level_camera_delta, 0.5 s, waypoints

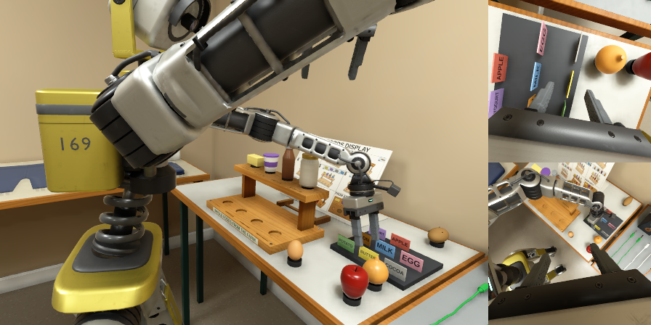R 157 -36 587, 3 87 50, 100 0 -6, 76. L 346 387 752, 14 96 -22, -84 0 -54, 59. Base. Camera 462, 1 24 97, 100 -3 0

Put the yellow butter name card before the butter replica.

R500500500 L504532493500500500463 B500500500
